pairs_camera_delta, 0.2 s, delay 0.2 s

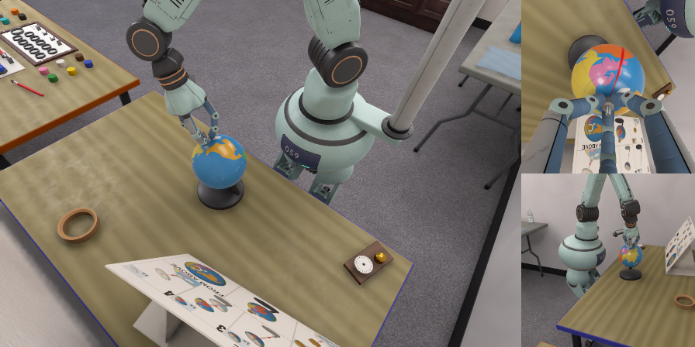R -138 -92 735, 31 70 64, 83 13 -55, 11, tips 0 -13 145, 11 6 146, -13 7 146. Base. Camera 741, 6 -62 -78

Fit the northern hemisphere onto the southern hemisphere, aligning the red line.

position x=+0 y=+0 z=+0 rotation rx=-0.1 ry=-0.1 rz=+0.1 grip=+7 thumb thumb_x=+0 thumb_y=-5 thumb_z=+0 index index_x=+4 index_y=+2 index_z=+0 middle middle_x=-4 middle_y=+2 middle_z=+0 | base forward=+0 left=+0 turn_left=+0.0
